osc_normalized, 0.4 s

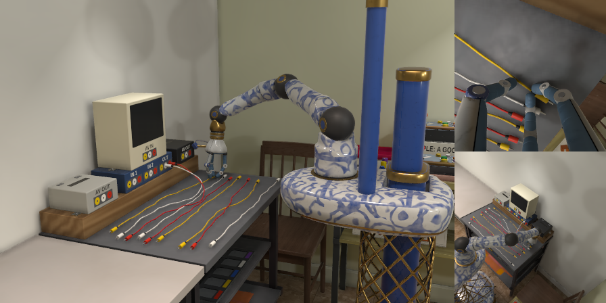R 597 -207 17, 2 17 -99, -16 -97 -17, 22, tips 0 -34 147, 10 6 147, -10 6 147. Base. Camera -211 1549 608, 38 -89 -25, -92 -39 -2

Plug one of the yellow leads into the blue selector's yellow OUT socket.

[0.000, 0.000, 0.000, 0.000, 0.000, 0.000, 0.97, 0.000, 0.000, 0.000, -0.088, -0.058, -0.056, 0.077, -0.055, -0.054, 0.000, 0.000, 0.000]
